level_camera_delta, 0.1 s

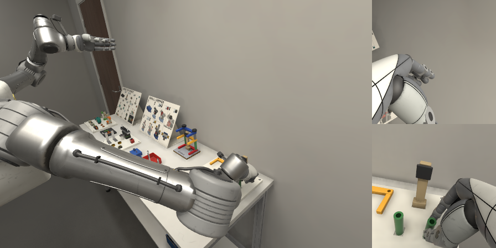R 192 619 681, -16 93 34, 90 0 43, 3, tips 16 35 134, 18 63 135, 6 47 80, -11 44 71. L -353 -10 951, 99 11 11, 12 -12 -99, 104, tips 9 10 133, 25 -112 135, 6 -113 135, -11 -113 131. Base. Camera 684, -4 42 91, 100 9 0

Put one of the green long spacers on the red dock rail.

R500491501500500500497t502519494i503482493m500500496r500500497 L500500500500500500500
